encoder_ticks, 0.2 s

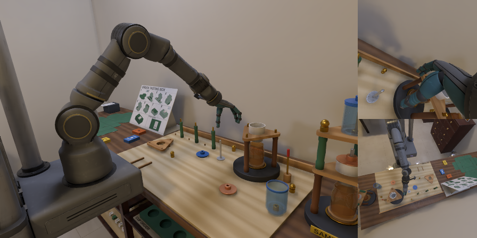R joints 19 34 19 95 -65 25 72, 609 -75 190, 7 -4 -100, 90 -43 8, 75, tips 13 -5 105, 18 83 105, 4 83 105. Torso joints 569. Base. Camera -94 -618 492, 60 74 -30, 76 -65 -8
2265,2435,2259,3127,1307,2331,2871,75,13,-5,105,18,83,105,4,83,105,569,0,0,2048

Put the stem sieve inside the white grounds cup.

2136,2462,2151,3172,1152,2309,3131,75,13,-4,105,18,83,105,4,83,105,569,0,0,2048
